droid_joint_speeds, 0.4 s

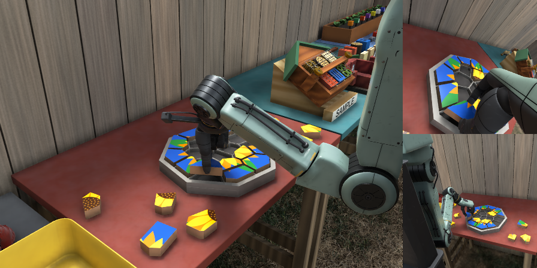R joints -16 -6 124 -37 -104 62, 462 -8 82, 0 -1 -100, 51 -86 1, 21, tips 19 27 148, 20 80 150, 8 54 76, -13 51 68. Torso joints 727. Base. Camera -37 667 606, 54 -70 -47, -79 -61 0

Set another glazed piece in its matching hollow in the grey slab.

[0.00, -0.04, -0.09, 0.02, 0.11, 0.08, 0.95, 0.000, 0.000, 0.000, 0.000, 0.000, 0.000, 0.000, 0.000, 0.000, 0.000, 0.000, 0.000, 0.000, 0.000, 0.000, 0.000]
